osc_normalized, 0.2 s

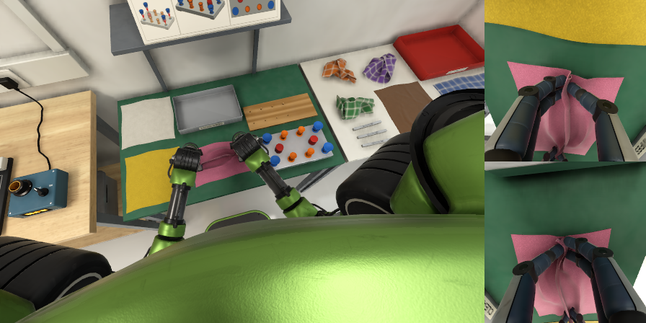R 418 -100 821, -1 0 -100, -100 0 1, 0, tips 0 -10 146, 12 6 148, -12 6 147. L 421 98 821, -1 0 -100, 100 1 -1, 0, tips 0 11 147, 12 -6 148, -12 -5 148. Base. Head -15 69. Camera 86 -14 1630, 35 -9 -93, -26 -97 0

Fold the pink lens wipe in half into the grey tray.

[0.002, -0.001, 0.054, 0.000, 0.000, 0.000, 1.00, 0.000, 0.007, -0.003, 0.000, 0.000, 0.000, 0.000, 0.000, 0.000, 0.000, 0.000, 0.053, 0.000, 0.000, 0.000, 0.99, 0.000, 0.000, 0.000, 0.000, 0.000, 0.000, 0.000, 0.006, 0.000, 0.000, 0.000, 0.000, 0.000, 0.000]
